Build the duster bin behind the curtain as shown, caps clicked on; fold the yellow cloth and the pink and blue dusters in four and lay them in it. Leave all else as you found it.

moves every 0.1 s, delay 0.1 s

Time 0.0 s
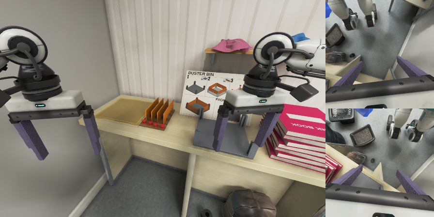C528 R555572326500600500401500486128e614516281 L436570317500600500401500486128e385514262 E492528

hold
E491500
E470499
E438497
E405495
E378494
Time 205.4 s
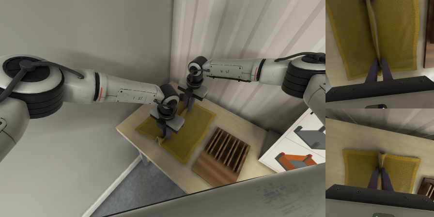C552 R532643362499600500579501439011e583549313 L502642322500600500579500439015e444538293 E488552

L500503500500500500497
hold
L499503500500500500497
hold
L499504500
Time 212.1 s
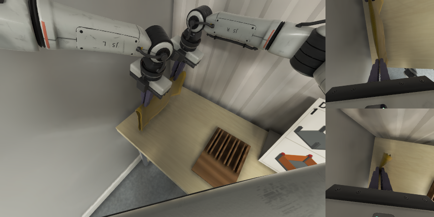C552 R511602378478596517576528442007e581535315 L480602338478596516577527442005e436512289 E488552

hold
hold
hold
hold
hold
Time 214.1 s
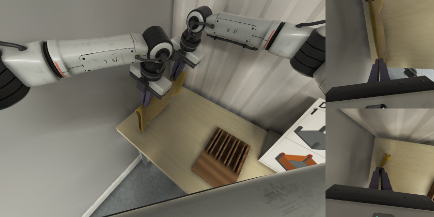C552 R511603378478596516576528442007e581535315 L481603338478596516577527442005e429533292 E488552

R508511495500502500500e508500498 L507512496501502500500e503525500
R510514493500502500500 L508515494500502500500e504525500
R511516492500502500500 L510518492500502500500e506515500
R513518490 L512518491501502500500
R513518489500501500500 L513518490
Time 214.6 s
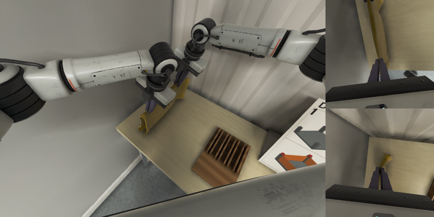C552 R516610374479596517575527439007e586537313 L485611335479596517574527439005e431541292 E488552

R514517489 L513517490
R514517489 L514517489
R514518489 L513517489
R514517489 L513517489
R514516489 L514517489
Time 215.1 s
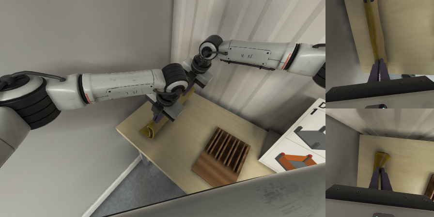C552 R524620368479596518574528439007e594541309 L492620329479596518574527439005e436547291 E488552

R514516489 L514516489
R514517489 L514516489
R515517488 L514516489
R515516488 L514516489
R514516488 L514515488
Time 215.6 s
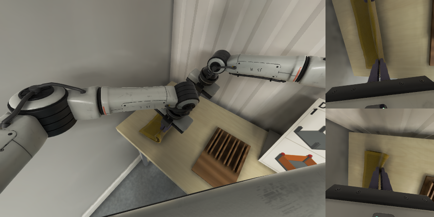C552 R532629362479596518574528439007e602544305 L500629323479596518574527439005e442552291 E488552

R514516489 L514515488
R515515488 L514515487
R514514488 L513513489
R512512490 L511512491
R509509493 L508509493
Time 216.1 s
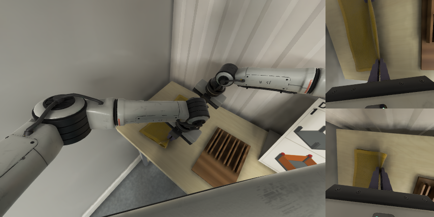C552 R540637355479596518574528439007e608546300 L508637317479596518574527439005e449557289 E488552

R506506495 L506506494e505510496
R504504497 L504504496
hold
hold
R500500500500500500527 L500500500500500500529
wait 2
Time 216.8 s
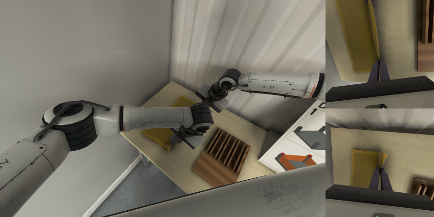C552 R542640354479596517574528439007e610547297 L510640315479596518574527439005e452560287 E488552

hold
hold
hold
hold
hold
R501494498499500499530 L501497500
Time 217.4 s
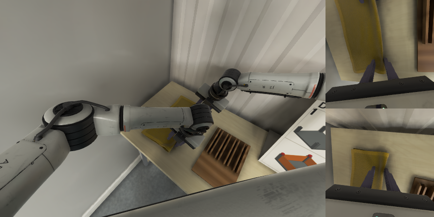C552 R542640354479596518574528439034e610547297 L510640315479596518574527439034e452560287 E488552

R503486497 L502494499499500500500
R504479495499499498500 L503490497
R503475494498496497500 L503488497499500499500
R497479495498491496500e498487504 L502484497499500498500
R491486497498486496500 L501481497498500498500
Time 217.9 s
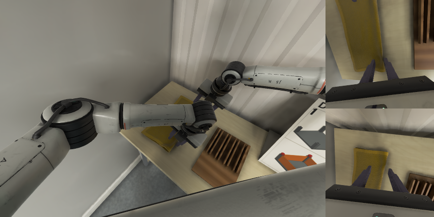C552 R543632352481597515576524440064e612544297 L511636314480597517574526438034e452559288 E488552

R489490497498483496500 L497481497498499497500
R489491497498483497500 L493482498499498496500
R489491498499484497500 L490483498499497496500
R488491498499484496500 L488485499499497496500
R489491498498483496500 L487485500499497495500
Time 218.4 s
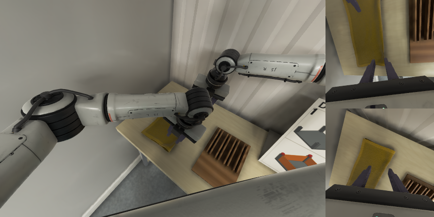C552 R538625350485599507592517465064e607540301 L509626312486598514577520440034e445555290 E488552

R489491498498483496500 L487485499499496495500
R489491498499484496500 L487485499499496496500
R489491497499484497500 L488485499499497496500
R490494497499483498500 L487486499500497496500
R490498497500483498500 L485487499500496496500
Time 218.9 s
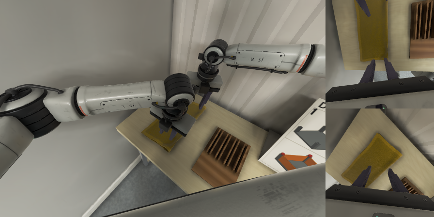C552 R532620349491600501599509495064e599538307 L502617312494599512582512445034e432553290 E488552

R489499497501484498500 L484489499500495497500
R489500496501484498500 L483490499500494497500
R489500496501483499500 L482490499500494498500
R490500497501483499500 L482490499501494498500
R490500497500483498500 L482491498501494498500
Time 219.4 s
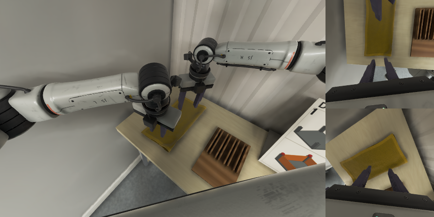C552 R526619347494600499596506527064e594538310 L493611311499599513588507453034e420551288 E488552

R490500496500483498500 L482491498501494498500
R489500496501483499500 L482491499501494498500
R490500497501484499500e491496504 L482492499500494498500
R490500497501484498500 L482492498500494498500
R489500497501484498500 L482492498501495498500
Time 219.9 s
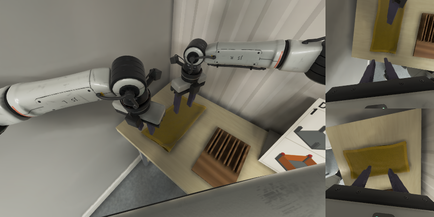C552 R520620345497600499583503556064e588538312 L483606310502599515593503463034e409550284 E488552

R490501497500485499500 L484492499501495498500
R493500498500488499500 L488493499500496498500
R495500498500491499500 L491495499500497499500
R496500498500494500500 L493497499500498500500
R498500499500497500500 L496498500500498500500
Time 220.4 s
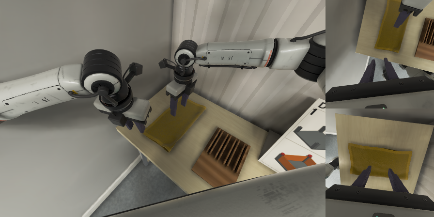C552 R516620343500600500566500575064e583537314 L476602309505599516596500471034e401549280 E488552

hold
L500500500500500500500
hold
R500501500 L501500500
R500504500 L505500499
R501509501500501500500 L510499497
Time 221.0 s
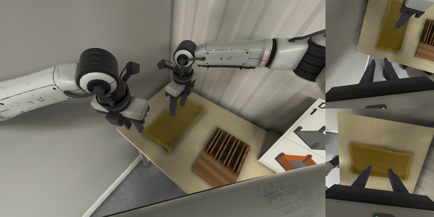C552 R515620343500600500564500577064e583537314 L475602309505599516596500473034e400549279 E488552

R501514502 L515499495
R501518503501501501500 L519498493
R501523503 L525497492
R501527502500501500500 L529497491
R500525501 L528497491
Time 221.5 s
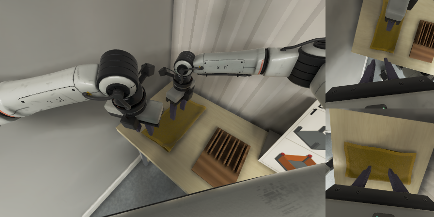C552 R516630344500600500565500576064e583542314 L485601306504599516596500473034e408549284 E488552

R500520501 L522498492
R500515500 L516498494e512492506
R499511500 L512499496e508488505
L507499498e505491503
R500502500 Le502497501
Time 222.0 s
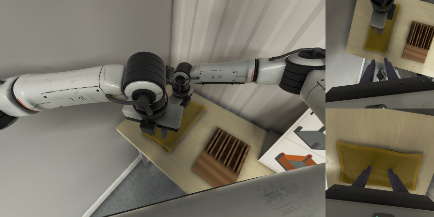C552 R516639344500600500565500576064e580547314 L495600303504599517596500473034e418546288 E488552

hold
hold
hold
R500501500
R500504500
R500505500
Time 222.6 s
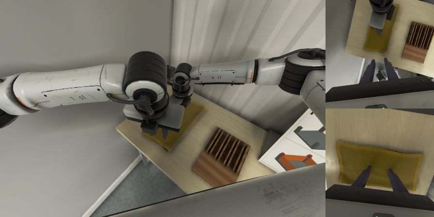C552 R516639344500600500566500576064e580547314 L496599303504599516596500473034e418545288 E488552

R500505500
R500505500
R501505500
R501505500
R501506500
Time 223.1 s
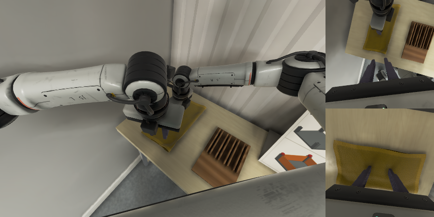C552 R516642345500600500565500576064e580548314 L496599303505599516596500473034e418545288 E488552

R500500500
hold
hold
hold
hold
hold
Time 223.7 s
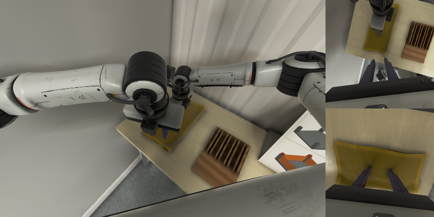C552 R516642345500600500565500576064e580548314 L496599303504599516596500473034e418545288 E488552

hold
R501502500
hold
hold
R500503500
hold
R501503500
hold
hold
R501503500500500500497
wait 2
R501504500500500500496
hold
R500503499500500500497
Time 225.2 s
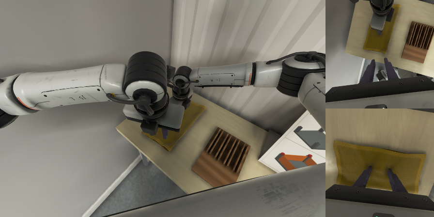C552 R516642345499600500565500576061e580549314 L496599303505599516596500473034e418545289 E488552

hold
R501503500500500499497
hold
R501503500499500500497
hold
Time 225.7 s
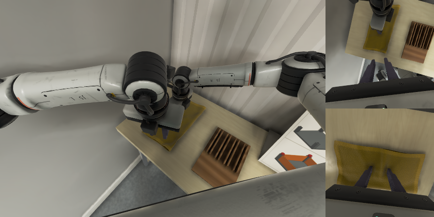C552 R516642345500600501566499576055e580549314 L496599303505599516596500473034e418545289 E488552

R501504499500500500497
hold
R501503499500500500497
hold
R501504499500500499497
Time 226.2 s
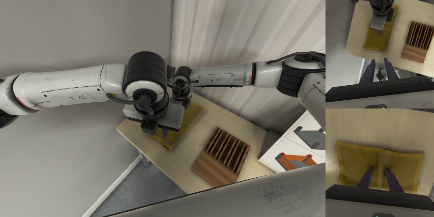C552 R516642345499600501565500576047e580549314 L496599303505599516596500473034e418545289 E488552

hold
R501504499499500500497
hold
R501504500500500500497
hold
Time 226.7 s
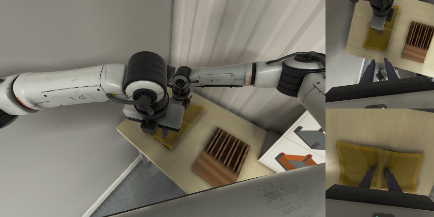C552 R516642345499600500566500576042e580549314 L496599303504599516596500473034e418545289 E488552

R501504499500500499497
hold
R501504499499500500497
hold
R501504500500500500497
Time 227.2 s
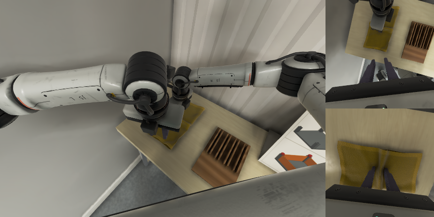C552 R516642345500600500566500576034e580549314 L496599303505599516596500473034e418545289 E488552

hold
R501504499500500500497
hold
R501504499499500499497
hold
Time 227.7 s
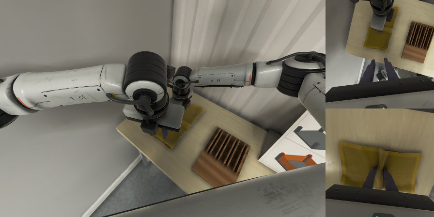C552 R516642345499600501566500576028e580549314 L496599303505599516596500473034e418545289 E488552

R501504500500500500497
hold
R501504499500500500497
hold
R501503499499500499497
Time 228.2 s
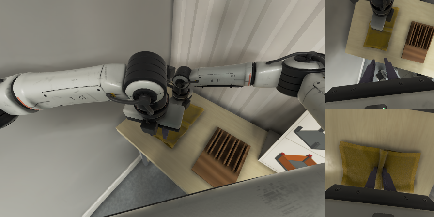C552 R516642345499600501566500576021e580549314 L496599303504599516596500473034e418545289 E488552

hold
R501504500500500500497
hold
R501504499500500500497
hold
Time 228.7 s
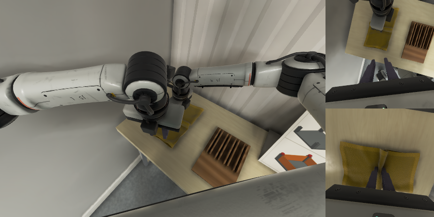C552 R516642345499600501566500575017e580549314 L496599303504599516596500473034e418545289 E488552

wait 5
R501505499
hold
hold
R501504499
hold
hold
hold
hold
R501504499499500499495
hold
R501504499500500500495
R501504499500500500496
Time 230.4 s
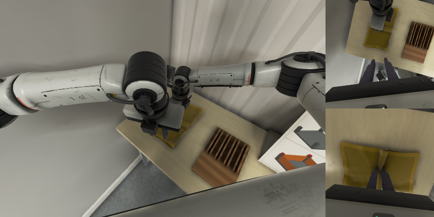C552 R516642345500600500566500575012e579549314 L496599303505599516596500473034e418545289 E488552

hold
hold
hold
hold
R502499499500499500497
R502492499500499500497
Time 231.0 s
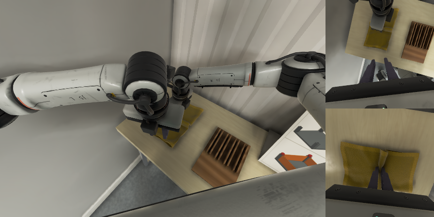C552 R516642345500600501566500575010e580549314 L496599303505599516596500473034e418545289 E488552

R501484500499500500497
R500475500
R500467500
R500462500
R500460500
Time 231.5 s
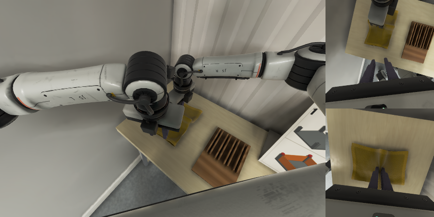C552 R516629344499600500565500576010e582544314 L496599303505599516596500473034e418545288 E488552

R500460500
R500460500
R501461499500499499500
R502461499500496499500
R503463498499492500500
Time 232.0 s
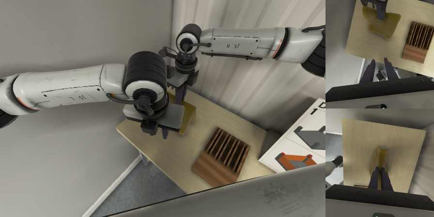C552 R516607344500600500564500577010e585534314 L496599303505599516596500473034e418545288 E488552

R505471497499488500500
R506479496500484500500
R507483495500482500500e505489497
R507485495500482499500
R507485495500483499500
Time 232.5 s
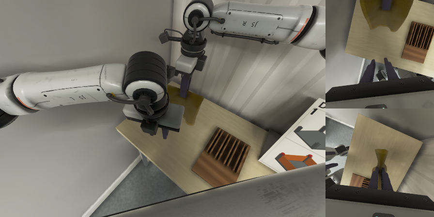C552 R519593342500600500542500591010e588527312 L496599303505599516596500473034e418545288 E488552

R507485496499483500497
R507485496499482500500
R507486495500482500500
R507487495500483500500
R508489494500483500500
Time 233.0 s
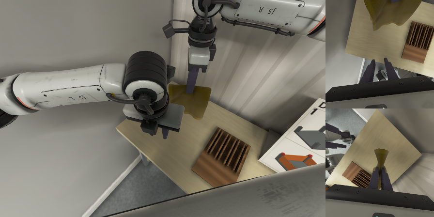C552 R523586340500600500510500599010e592524310 L496599303505599516596500473034e418545288 E488552

R507492493500482500500
R508495492499482500500
R508498491499482500500
R508499491500483500500
R508498491500483499500
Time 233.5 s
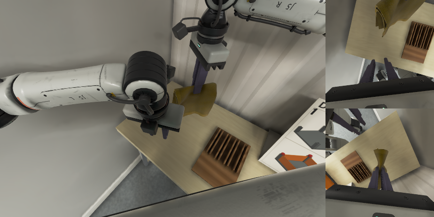C552 R528582335500600500477500597010e596524308 L496599303505599516596500473034e418545288 E488552

R508498491499482499500
R509498491499482500500
R509498491500482500500
R508498491500483500500
R508498491500483500500e510498493
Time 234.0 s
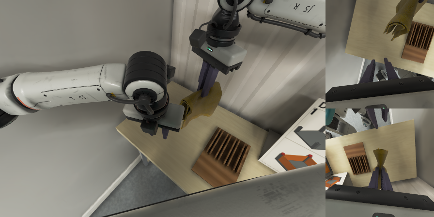C552 R532581331500600500447500585010e601524305 L495599303505599516596500473034e418545288 E488552

R508498491499482500500
R508498491499482500500
R508498491500482500500
R508498491500482500500
R509498491500483500500
